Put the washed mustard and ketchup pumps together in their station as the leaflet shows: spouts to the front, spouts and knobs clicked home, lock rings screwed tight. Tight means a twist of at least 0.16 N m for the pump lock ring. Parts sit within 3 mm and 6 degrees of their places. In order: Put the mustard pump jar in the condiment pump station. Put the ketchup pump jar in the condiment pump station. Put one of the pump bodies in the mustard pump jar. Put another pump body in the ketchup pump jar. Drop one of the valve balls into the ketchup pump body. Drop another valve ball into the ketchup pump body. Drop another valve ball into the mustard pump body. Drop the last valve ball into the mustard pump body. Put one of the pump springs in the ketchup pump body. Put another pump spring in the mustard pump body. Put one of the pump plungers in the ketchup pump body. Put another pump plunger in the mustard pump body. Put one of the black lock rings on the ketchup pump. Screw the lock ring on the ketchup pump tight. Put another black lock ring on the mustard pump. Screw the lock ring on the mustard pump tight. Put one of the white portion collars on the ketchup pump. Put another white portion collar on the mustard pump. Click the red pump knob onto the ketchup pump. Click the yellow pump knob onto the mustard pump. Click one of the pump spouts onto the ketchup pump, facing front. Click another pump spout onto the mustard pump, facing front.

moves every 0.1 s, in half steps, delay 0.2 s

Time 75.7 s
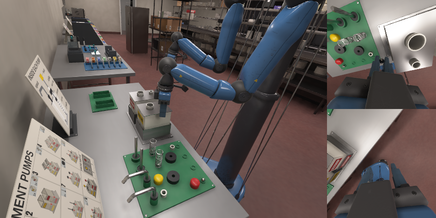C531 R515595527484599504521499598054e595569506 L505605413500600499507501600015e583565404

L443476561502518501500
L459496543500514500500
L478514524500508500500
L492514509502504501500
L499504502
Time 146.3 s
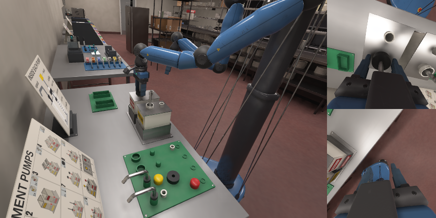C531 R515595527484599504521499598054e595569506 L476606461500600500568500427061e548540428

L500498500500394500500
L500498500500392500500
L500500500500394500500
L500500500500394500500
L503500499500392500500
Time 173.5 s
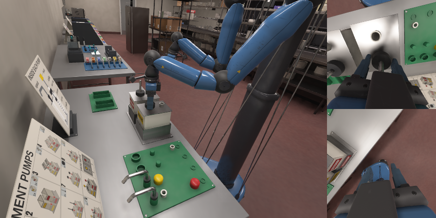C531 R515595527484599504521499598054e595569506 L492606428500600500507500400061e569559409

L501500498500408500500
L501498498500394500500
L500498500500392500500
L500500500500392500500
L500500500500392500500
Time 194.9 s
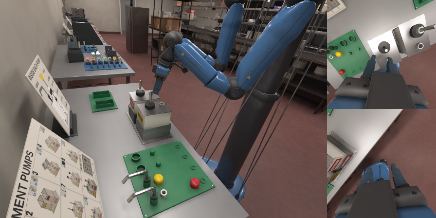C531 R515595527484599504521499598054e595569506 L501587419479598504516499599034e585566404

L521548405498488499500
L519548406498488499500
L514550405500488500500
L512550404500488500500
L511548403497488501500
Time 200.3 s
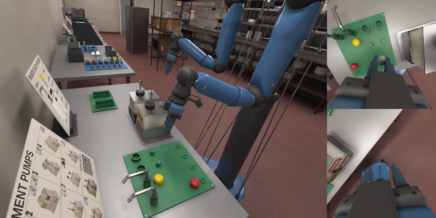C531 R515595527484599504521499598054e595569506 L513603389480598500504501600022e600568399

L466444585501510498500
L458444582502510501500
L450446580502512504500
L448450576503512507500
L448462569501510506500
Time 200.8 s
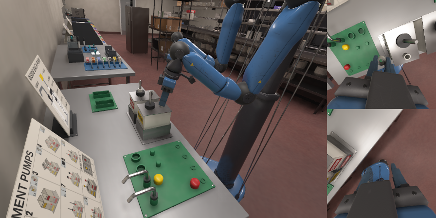C531 R515595527484599504521499598054e595569506 L504588412480598503514500599022e585566403

L454478559502508501500
L470502540499506497500
L486520519499504494500
L496516507
hold
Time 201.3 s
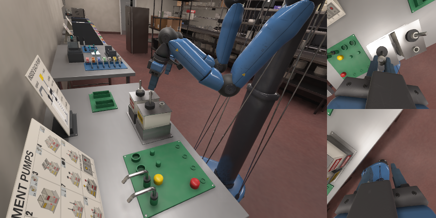C531 R515595527484599504521499598054e595569506 L493582427479598504522500598022e574562408

L501500498
hold
hold
hold
hold
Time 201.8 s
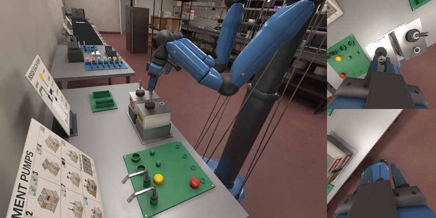C531 R515595527484599504521499598054e595569506 L493584427480598505522500597022e574562408

L500508500
L500516500
L503518499
L502520501500502500500
L500530500
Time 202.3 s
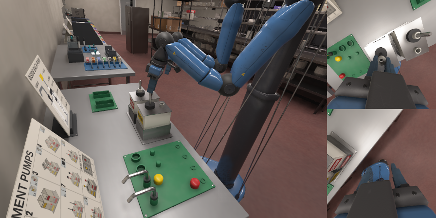C531 R515595527484599504521499598054e595569506 L493587427480598505522500597022e575562408

L500542500
L500550500
L500552500
L501540498
L501526498
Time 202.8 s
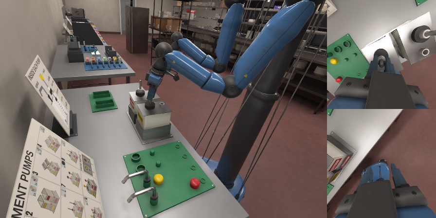C531 R515595527484599504521499598054e595569506 L493598427481598505523500597022e579563407

L500514500
hold
hold
L500500500500500500512
hold
hold
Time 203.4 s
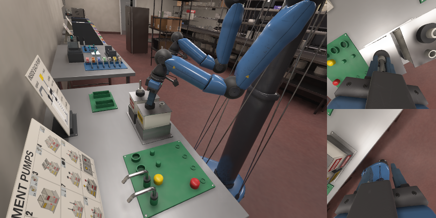C531 R515595527484599504521499598054e595569506 L493602427480598505523500597022e580564407

hold
hold
L502500501
hold
hold
hold
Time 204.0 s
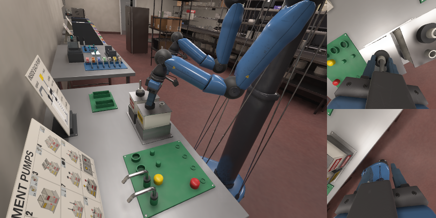C531 R515595527484599504521499598054e595569506 L493602427480598505523500597034e580564407

L500478500500500500521
L501458498500498500500
L515458491500492500500
L532468480501488498500
L555490464501482498500
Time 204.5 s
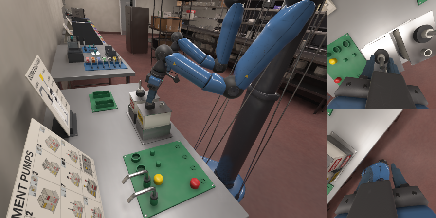C531 R515595527484599504521499598054e595569506 L494596427480598504520500598053e580564407

L574512452500478500500
L580528446498476499500
L578534443498474499500
L572538437500474500500
L564540431500476500500
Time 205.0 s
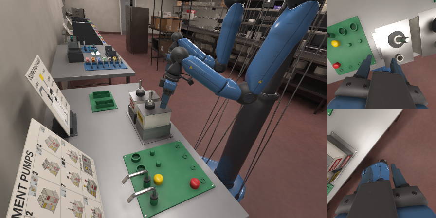C531 R515595527484599504521499598054e595569506 L513599414480598500500500600055e599568402

L556540424498476499500
L551540421498474499500
L546540418500474500500
L543540416500476500500
L540540412498476499500
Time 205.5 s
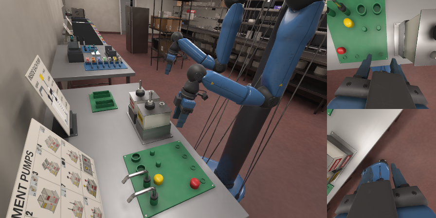C531 R515595527484599504521499598054e595569506 L528610393481598496476499597055e618568401

L537540410498474499500
L533540410497474501500
L532540411497476501500
L532542411498476499500
L529546412498474499500
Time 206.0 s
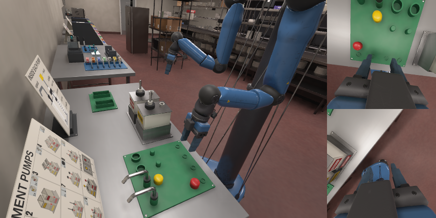C531 R515595527484599504521499598054e595569506 L538621369482598492454499589055e622567406

L527550418498476499500
L525554429498478499500
L515550453500484500500
L507540478499490502500
L501522491497496501500
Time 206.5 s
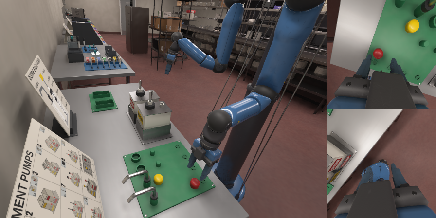C531 R515595527484599504521499598054e595569506 L545635349485598489437499577055e616568406

hold
L500500500
hold
hold
hold
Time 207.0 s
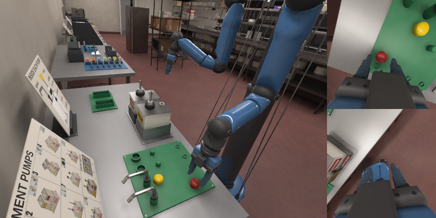C531 R515595527484599504521499598054e595569506 L546638348485598487435500576055e615568406

hold
L499516502
L499532502
L500538500
L500534500
L502520501
L502506501
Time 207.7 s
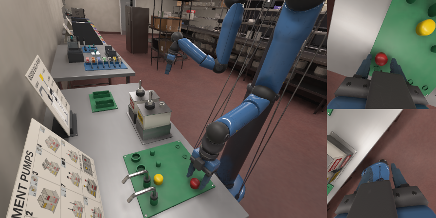C531 R515595527484599504521499598054e595569506 L545645348485598487435500576055e614568405

hold
hold
L500498500500500500460
L500500500500500500460
L500500500500500500460
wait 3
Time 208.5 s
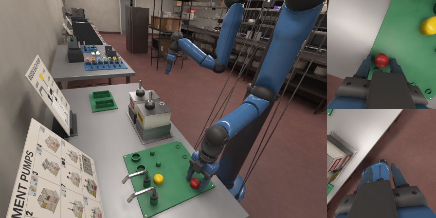C531 R515595527484599504521499598054e595569506 L546646348485598487435500576055e614568405

L500500500500500500460
L500500500500500500463
hold
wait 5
L498478503500502500500
L495458511500506500500
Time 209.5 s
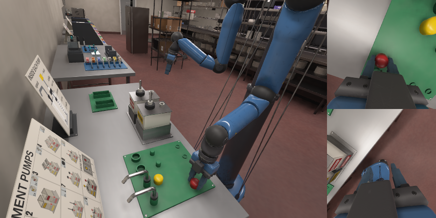C531 R515595527484599504521499598054e595569506 L546646348485598487435500576037e614568405

L488444535500512500500
L476438558500518500500
L471442574500522500500
L468448581501522498500
L466452585503522499500
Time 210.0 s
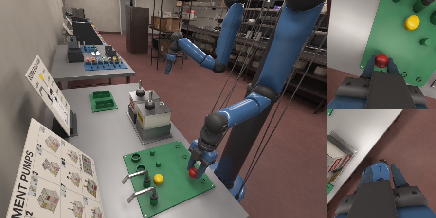C531 R515595527484599504521499598054e595569506 L542633358483598488444500583037e620568407

L465454587502522501500
L464456588502524501500
L463458590503524499500
L463458590503522499500
L463456590502522501500
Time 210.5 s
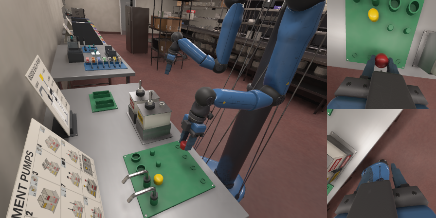C531 R515595527484599504521499598054e595569506 L532620381482598492463500593037e621568403

L463456590500522500500
L464458588501522498500
L460458588503524499500
L458456587502524501500
L454456585502522501500
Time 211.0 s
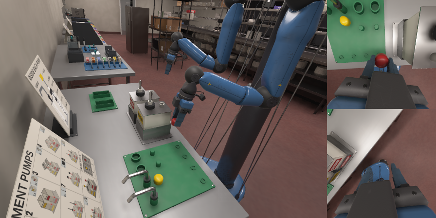C531 R515595527484599504521499598054e595569506 L523609405481598496483501599037e610569400

L452458585501522498500
L448458583501522498500
L446456579502522501500
L442456575502522501500
L439456572500524500500
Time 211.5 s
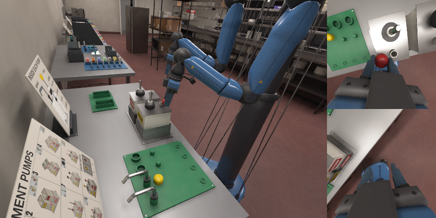C531 R515595527484599504521499598054e595569506 L510597429481598501504500600037e590567406

L434456568500524500500
L430458563502522501500
L428460563502522501500
L428464563500522500500
L433472559500520500500
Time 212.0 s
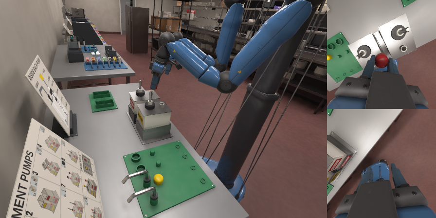C531 R515595527484599504521499598054e595569506 L492585448481598505526500597037e568558417

L440486552502518501500
L460506534502512501500
L482522514501506503500
L495518504
L500506500500502500500
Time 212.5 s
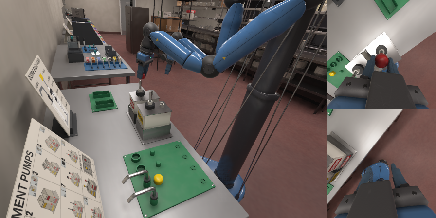C531 R515595527484599504521499598054e595569506 L476582461483598508541500591037e556548424

L501500498
hold
hold
hold
hold
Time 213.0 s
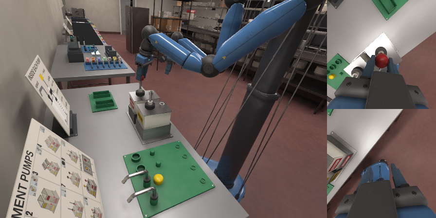C531 R515595527484599504521499598054e595569506 L476584461482598508542500591037e556548424

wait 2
L500506500
L500516500
L502520501
L502522501
L500524500
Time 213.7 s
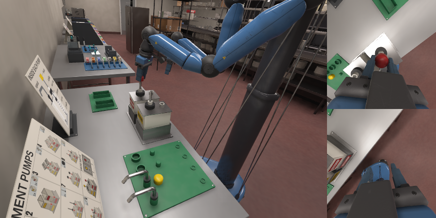C531 R515595527484599504521499598054e595569506 L476586461482598508542500591037e557549424

L501524498
L501526498500500500500
hold
hold
L498516499
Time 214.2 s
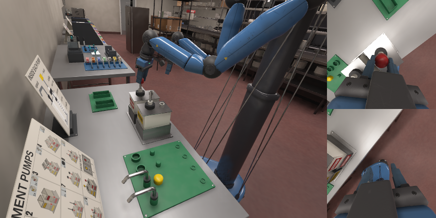C531 R516594527484599504521499598054e595568506 L476588461481598509542500591037e557549424

L501506498
L500498500
L500490500
hold
hold
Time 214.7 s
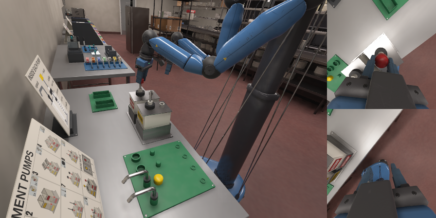C531 R515595527484599504521499598054e595569506 L476588461482598508542500591037e557549424

hold
hold
L500498500
hold
hold
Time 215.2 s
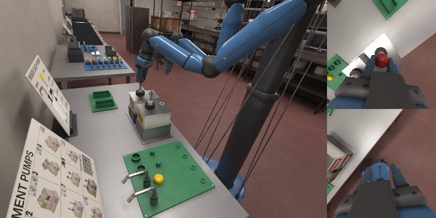C531 R515595527484599504521499598054e595569506 L476587461482598508542500591037e557549424

hold
hold
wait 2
L501504498
L501508498
L502506501
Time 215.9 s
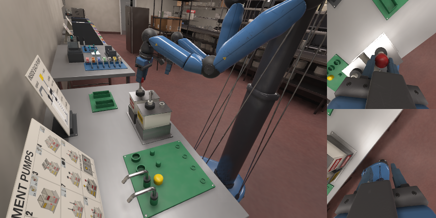C531 R515595527484599504521499598054e595569506 L476587461482598508542500591037e557549424

L502502501
hold
hold
L500500500500500500514
hold
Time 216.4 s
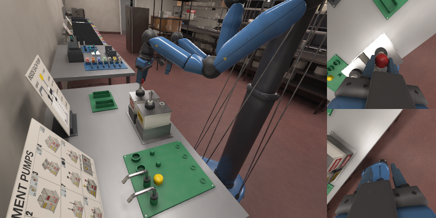C531 R515595527484599504521499598054e595569506 L476588461482598508542500591037e558549424

hold
hold
hold
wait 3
L500478500500500500505
L501456498500498500500
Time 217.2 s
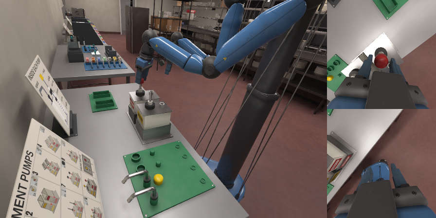C531 R515595527484599504521499598054e595569506 L476588461482598508542500591051e558549424

L510448487500494500500
L522454472500490500500
L541472445501486498500
L556490424501482498500
L562506416498482499500
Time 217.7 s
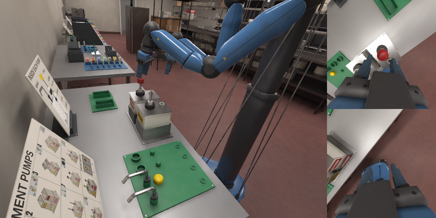C531 R515595527484599504521499598054e595569506 L479577457481598508537500593056e559552421

L561516413498480499500
L556526410498480499500
L550532408500480500500
L541538408500480500500
L534542408498480499500
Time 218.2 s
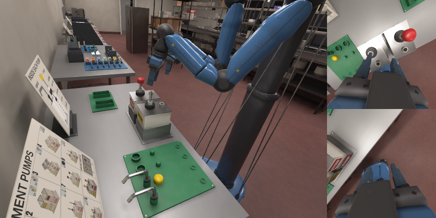C531 R515595527484599504521499598054e595569506 L495581433480598504519500598056e576562409

L528548406498480499500
L522550408500480500500
L518552407500480500500
L515554408498480499500
L511554410498482499500
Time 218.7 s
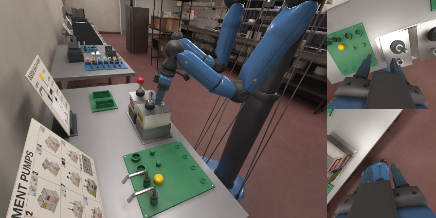C531 R515595527484599504521499598054e595569506 L503593408480598501500499600056e590567401

L508556411498482499500
L508556411499480502500
L508556411499480502500
L509558409498480499500
L508558411498480499500
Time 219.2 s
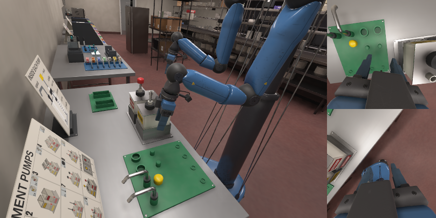C531 R515595527484599504521499598054e595569506 L506609383480598497482499598056e595568398

L507560413499480502500
L506562414499480502500
L506564419498482499500
L504564429498482499500
L502558454499486502500
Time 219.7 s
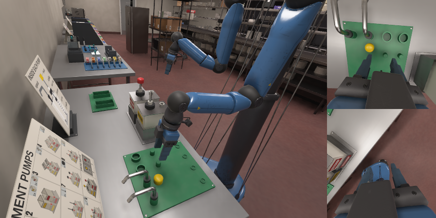C531 R515595527484599504521499598054e595569506 L508626359482598494464499593056e592567393

L501546479499492502500
L500524496
L500506500
hold
hold
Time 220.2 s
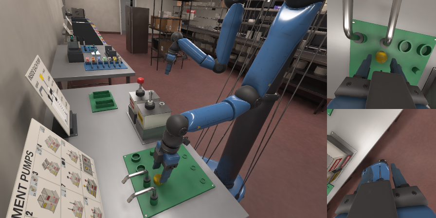C531 R515595527484599504521499598054e595569506 L509638350482598492456500590056e590566391

hold
hold
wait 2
L500516500
L500534500
L500538500
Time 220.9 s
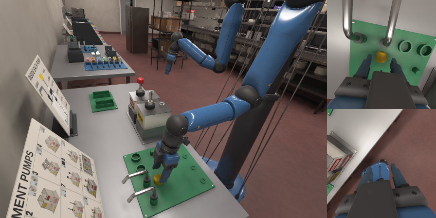C531 R515595527484599504521499598054e595569506 L509638350482598492456500590056e589566391

L500532500
L500518500
L500506500
hold
hold
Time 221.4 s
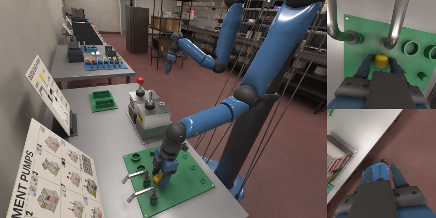C531 R515595527484599504521499598054e595569506 L509646350482598492456500590056e588566390

L500498500500500500460
L500500500500500500460
L500500500500500500460
hold
L500498500500500500460
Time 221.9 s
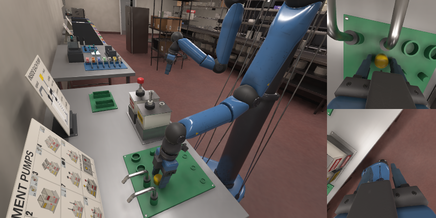C531 R515595527484599504521499598054e595569506 L509646350482598492456500590044e588566390

L502498501500500500490
L500500500500500500490
L500500500500500500490
hold
hold
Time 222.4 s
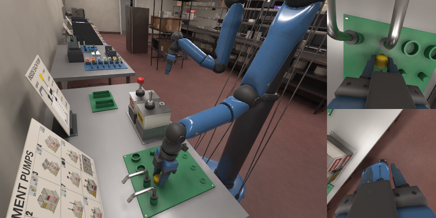C531 R515595527484599504521499598054e595569506 L509646350482598492456500590037e588566390

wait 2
L502478501500502500500
L501452503500506500500
L498428511500510500500
L495412520500516500500
L493408534500518500500
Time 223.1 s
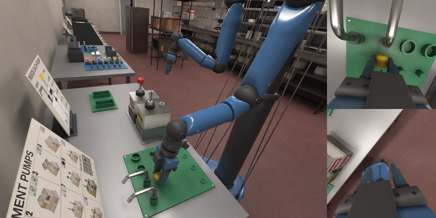C531 R515595527484599504521499598054e595569506 L509639351482598492459500591037e590566391

L489410548501518498500
L486416560501520498500
L486424569500520500500
L485432578500520500500
L483438584501520498500
